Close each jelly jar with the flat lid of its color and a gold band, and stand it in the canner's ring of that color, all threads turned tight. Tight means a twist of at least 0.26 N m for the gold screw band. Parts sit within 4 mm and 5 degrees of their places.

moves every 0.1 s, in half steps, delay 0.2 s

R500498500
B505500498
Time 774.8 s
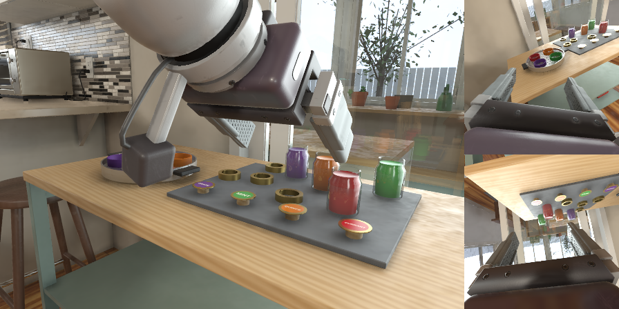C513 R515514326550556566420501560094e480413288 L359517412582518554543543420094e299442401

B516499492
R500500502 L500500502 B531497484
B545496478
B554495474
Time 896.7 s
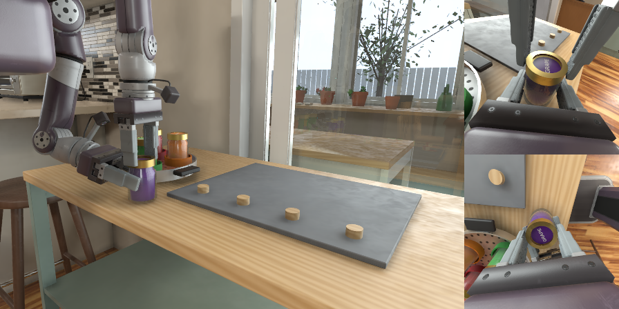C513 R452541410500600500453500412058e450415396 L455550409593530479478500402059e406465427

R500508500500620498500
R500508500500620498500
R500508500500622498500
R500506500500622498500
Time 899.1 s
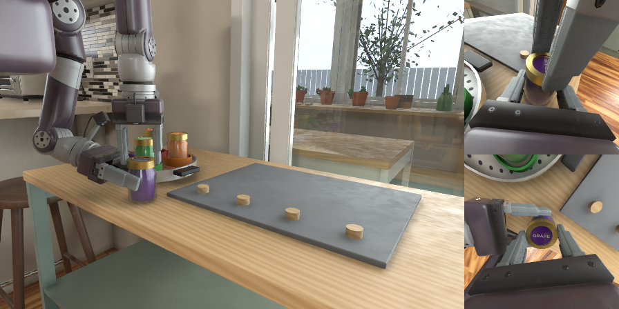C513 R452541410500600500600500509058e450416397 L455550409593531479478500403059e406465427

hold
R500496498500494500500
R500494498500462500500
R500490498500426500500
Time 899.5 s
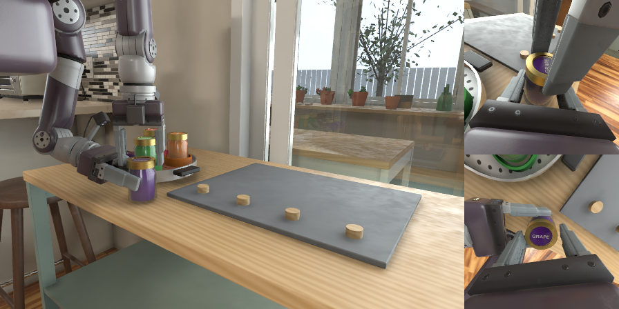C513 R452542410500600500600500509068e450416397 L455550409593530479478500403059e406465427

R498492498500402500500
R498496498500388500500
R500498498500382502500
R500498498498380502500
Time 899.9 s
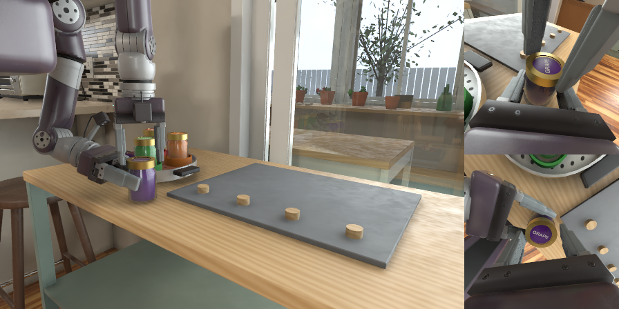C513 R452541410501600500585499553068e450415397 L455550409593530479478500402059e406465427

R500500498498380502500
R500500498500380502500
R500498498500380502500
R500498498500380500500
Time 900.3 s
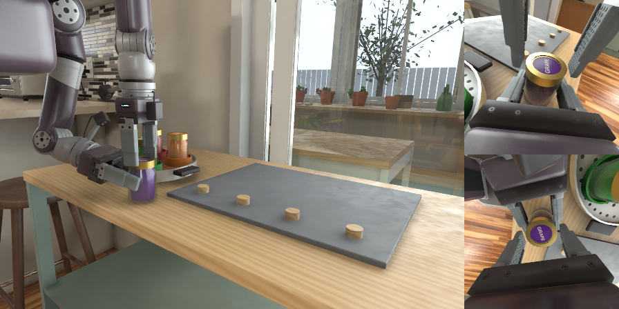C513 R452541410500600500513500599068e450415397 L455550409593530479478500402059e406465427

R500500498500380500500
R498500498500382502500
R498502500500392502500
R500504500500408502460
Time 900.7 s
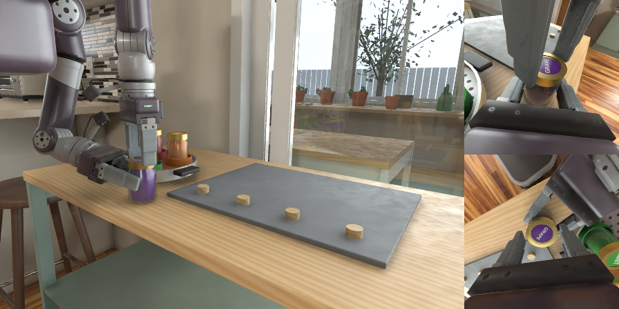C513 R452541410501600500431501572068e450415397 L455550409593530479478500402059e406465427

R500504498500446500460
R500500498500480500460
R500500498500498500490
R500500498500500500490
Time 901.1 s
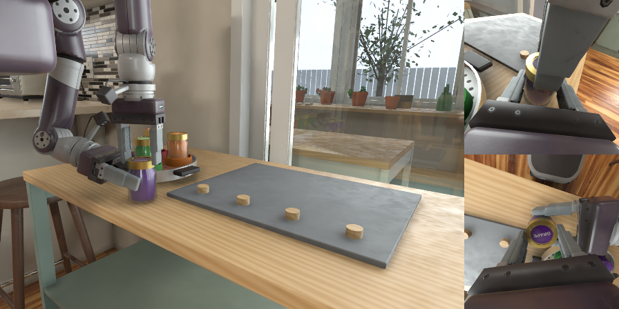C513 R452541410501600500401500516058e450416397 L455550409593530479478500402059e406465427

R500500498500500500490
R500500498500504500500
R500502498500526500500
R500504498500552500500
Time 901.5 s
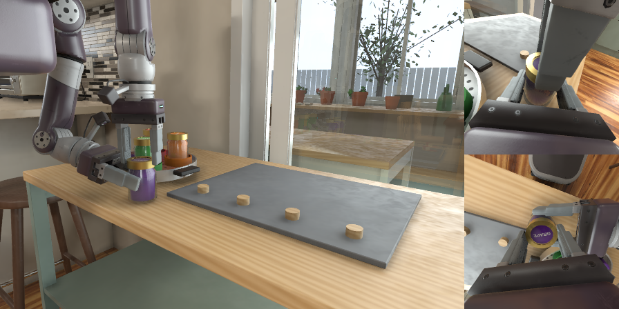C513 R452541410501600500401501515057e450416397 L455550409593530479478500402059e406465427

R500504498500582500500
R500504498500606500500
R500504498500618500500
R500502498500622500500
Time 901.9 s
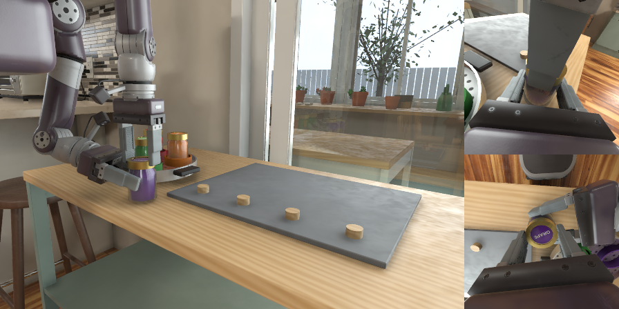C513 R452541410500600500413500548057e450416397 L455550409593531479478500403059e406465427

R500502498500622498500
R500502498500622498500
R500502498500622498500
R500502498500622498500
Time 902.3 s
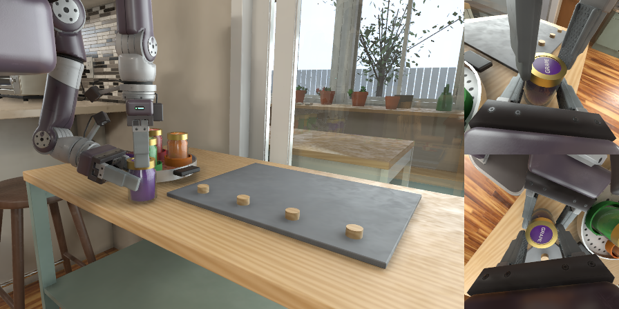C513 R452541410500600500492500600057e451416397 L455550409593531479478500403059e406465427

R500502498498622498500
R500502500498618498500
R500500500500596498500
R500500500500574498500
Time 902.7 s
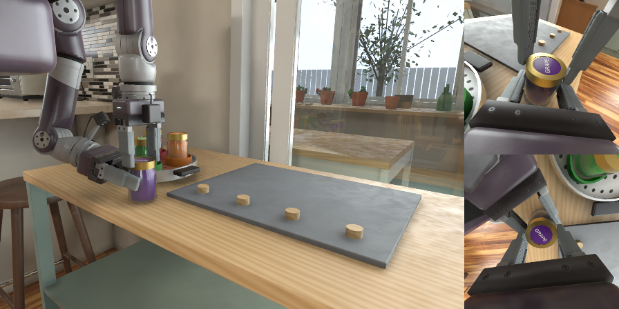C513 R452542410499600500564500577057e451416397 L455550409593531479478500403059e406465427

R500500498500544498500
hold
R500500498500506498500
hold
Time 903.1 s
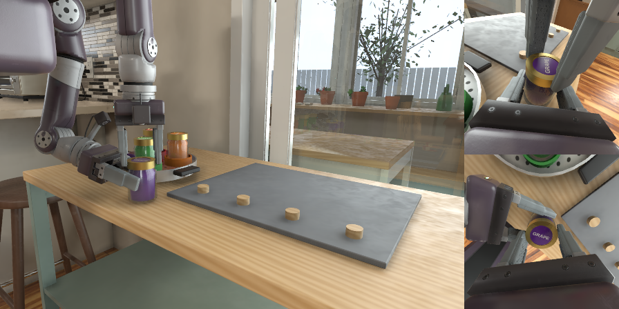C513 R452542410499600500593501536058e450416397 L455550409592531477476500403059e405464428

hold
hold
R500500498500502500510
hold
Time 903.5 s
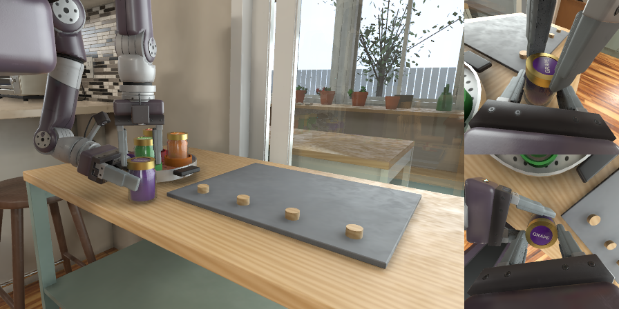C513 R452542410500600500594500534057e450416397 L455550409593530478476500403059e405465427

hold
hold
R500496500
R500488498
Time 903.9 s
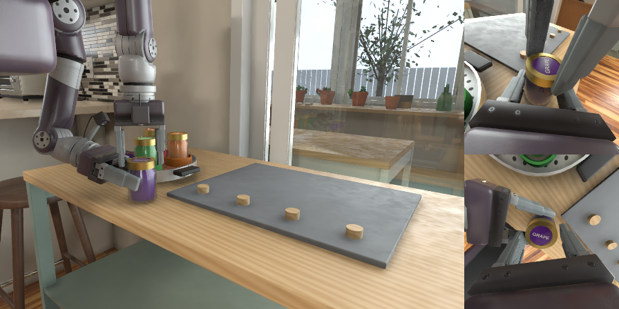C513 R452542410500600500594500533067e450416397 L455550409593530479478500403059e406465427

R502478498502502500500
R512466498506504500500
R522458500508504502500
R526454500510506506500
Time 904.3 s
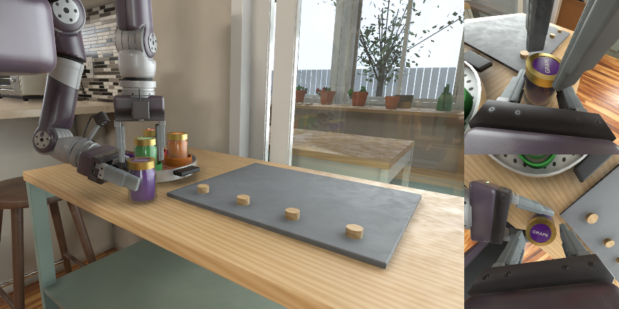C513 R453539410500600501595500532067e450414396 L455550409593530479478500403059e406465427

R530462500512506508500
R534478498516508508500
R536490494518508506500
R538492496518508506500
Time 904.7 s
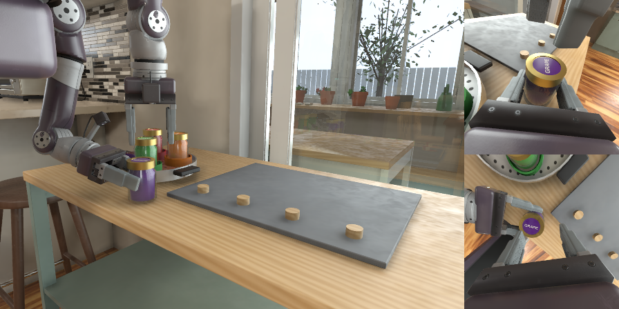C513 R459530411496600509596501528067e455406389 L455550409593530479478500403059e406465427

R536494494516508506500
R538492496516508506503 L500498500
R564494499528514508500 L500492500
R596496501544522508500 L500482500
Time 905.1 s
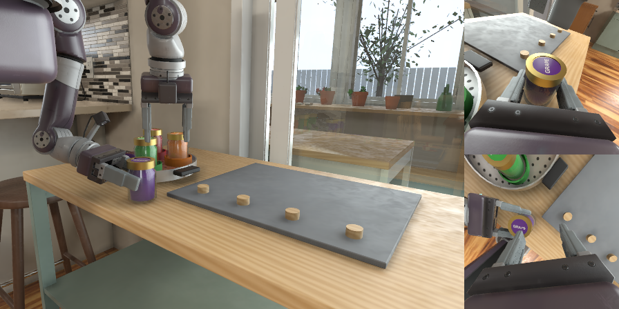C513 R467528411493597523597502522069e461407376 L455550409593531479478500402059e406465427

R610496499550526506500e551546426 L500456498
R606494499548524502500 L500434496
R582496501536520498500 L500436500
R546500500522512498500 L500452500
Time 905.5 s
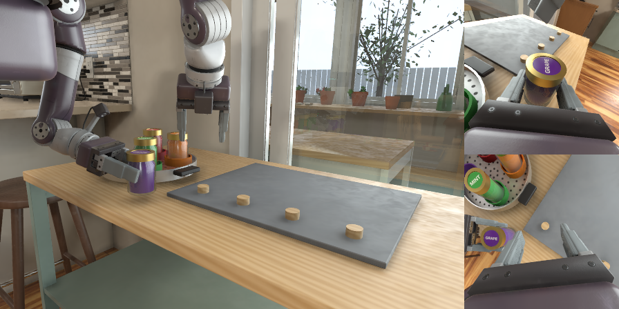C513 R488526411494585552600502508070e469415359 L455544409593532479478500402059e406460427

R516498498510506498500 L498472500
R502498498 L498488500
hold
hold
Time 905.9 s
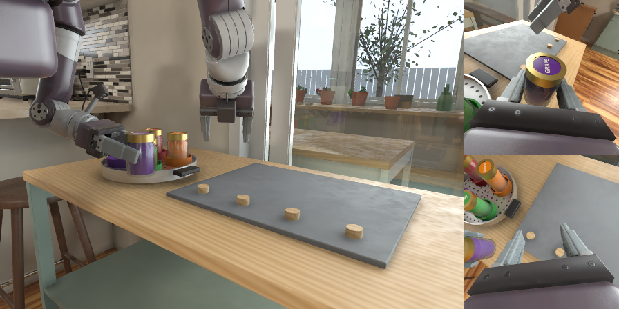C513 R497526411500576564600500501070e474420354 L455536409593532479478500402059e406450427

hold
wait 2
R496500498
hold
R496498498
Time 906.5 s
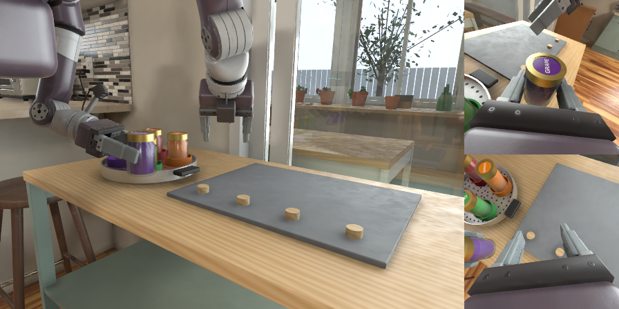C513 R497526411500577564600500500070e474420354 L455536409593531479478500402059e406450427

hold
hold
L498488498
L496476502
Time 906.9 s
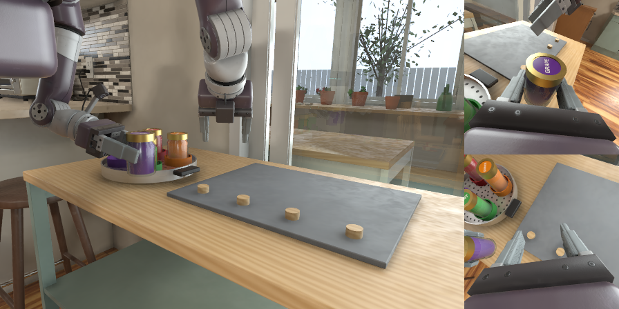C513 R497526411500577564600500500070e473420354 L455536409593531479478500402059e406450427

L490448514500494498500
L480420534500486498500
L465406564500474498500
L451406592500464498500
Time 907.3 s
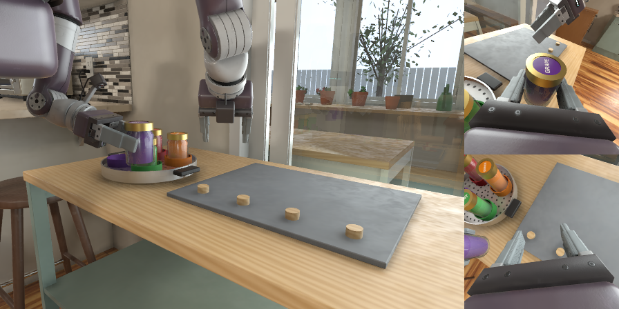C513 R497526411500577564600500501070e473420354 L454528412593531482481500402059e404445428

L441430611500458498500
L439462617500454500500
L437496619500454500500
L435522617500454500500
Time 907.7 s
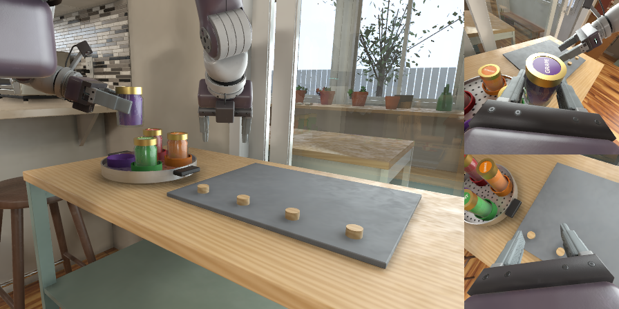C513 R497526411500577564600500501070e473420354 L443512431595531507507500400059e391427431

L437556611502456500500
L441578599502458500500
L457584568500470500500
L474572536500482500500
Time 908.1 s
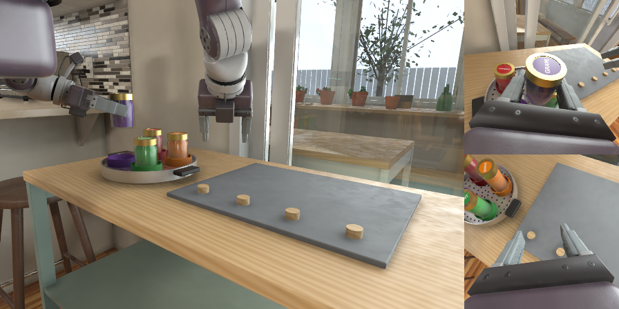C513 R497526411500577564600500500070e473420354 L430519456588531536538500408059e381431438

L488548514
L494522502500496502500
L498506498
hold
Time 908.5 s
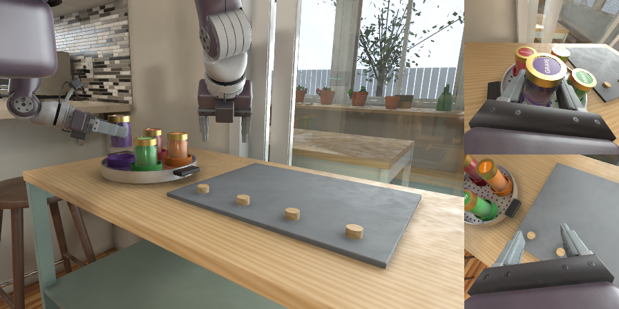C513 R497526411500577564600500500070e473420354 L426533464583530546548500413059e378447442

hold
hold
L498502498
L498508498
L498516498
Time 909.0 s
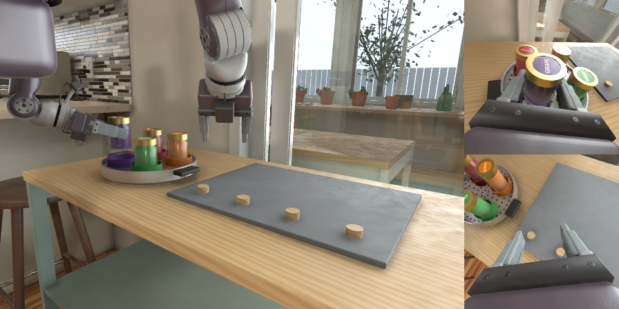C513 R497526411500577564600500500070e473420354 L426533464583531546549500413059e378447442

L500526498
L498530498
L498532500
L498530500
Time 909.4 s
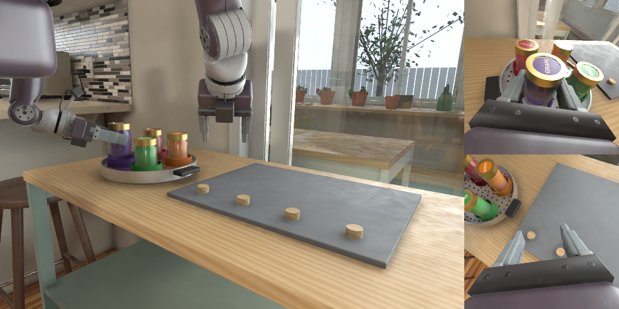C513 R497526411500577564600500500070e473420354 L426538463583531546549500413059e378452443

L498526498
L498514498
L498506498500500500517
hold
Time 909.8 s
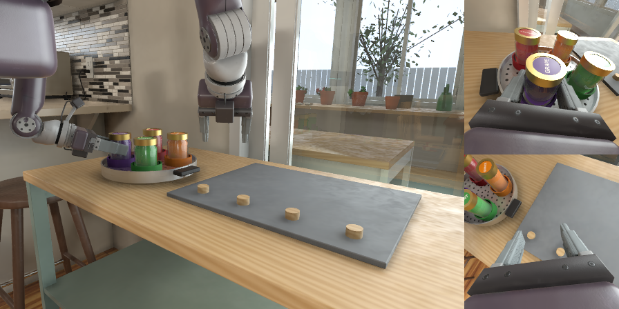C513 R497526411500577564600500500070e473420354 L426544464583530546549500413059e378458443

hold
L500498500
hold
hold
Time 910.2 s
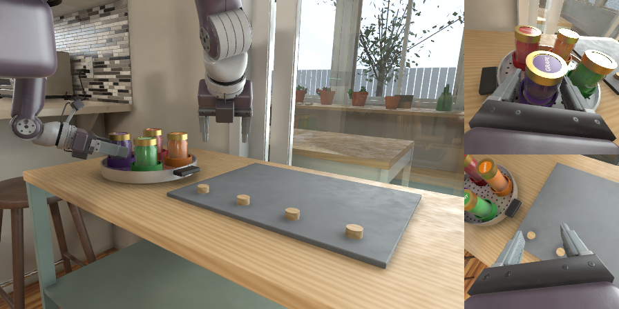C513 R497526411500577564600500500070e473420354 L425545464583531546549500413076e378460443

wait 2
L498498498
L492494494
L484490490
L468482480
L454472472500502500500
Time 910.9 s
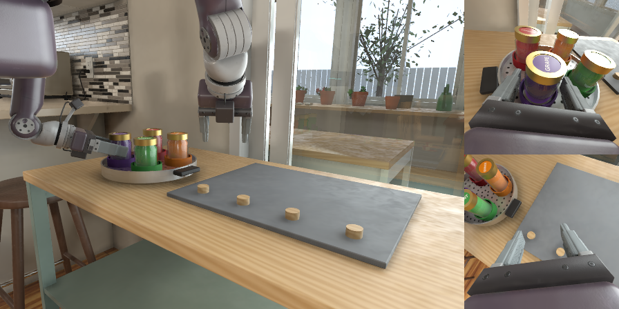C513 R497526411500577564600500500070e473420354 L424545463583531546549500413076e378459443

L450466468498506504500
L456462470494512510500
L464460474490518518500
L470458476488524526500
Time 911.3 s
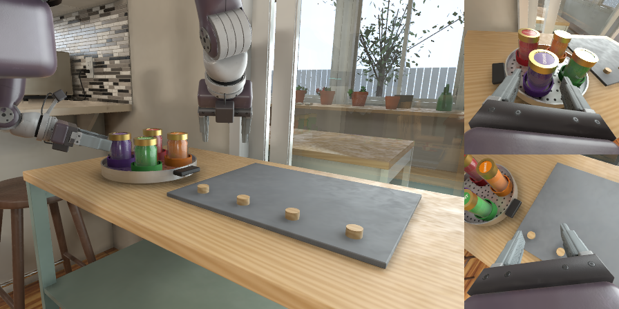C513 R497526411500577564600500501070e473420354 L415539458583534544546500411076e369454444

L472456474488528530500
L470454476490528530500
R500498498 L472458480492524526500
L476466484494520522500
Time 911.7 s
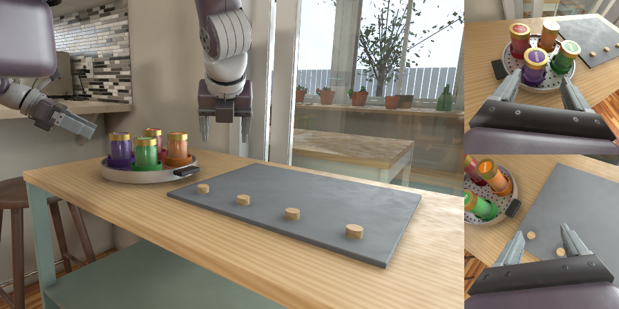C513 R497526411500577564600500500070e473420354 L408530453581552526531500405076e361435443

L486480488496512514500
L494490494498506506500
hold
hold
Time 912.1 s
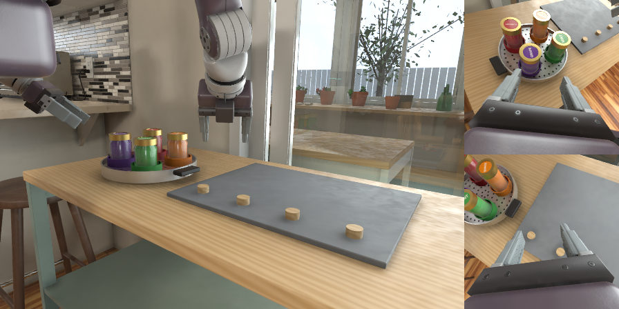C513 R497526411500577564600500500070e474420354 L404525450575564516520500402076e360420439

hold
hold
hold
hold
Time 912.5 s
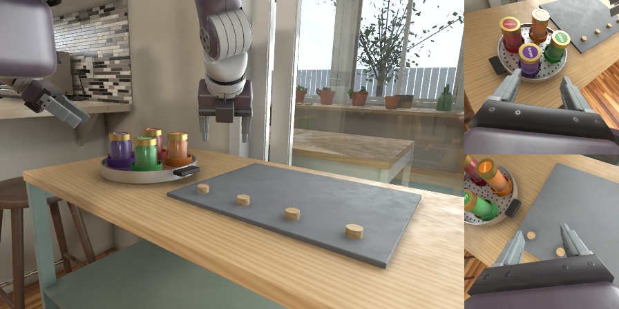C513 R497526411500577564600500500070e473420354 L404525450575564515519500402076e360419439

hold
hold
hold
hold
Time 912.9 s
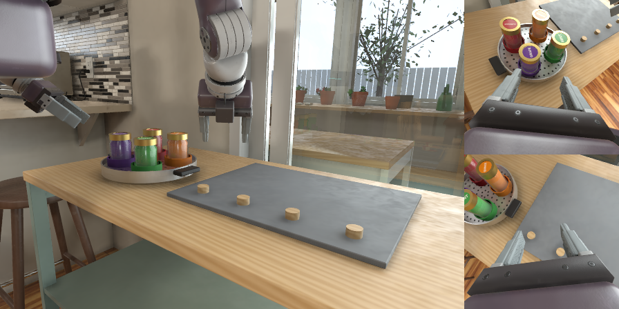C513 R497526411500577564600500500070e473420354 L404525450575564515519500402076e360419439

done
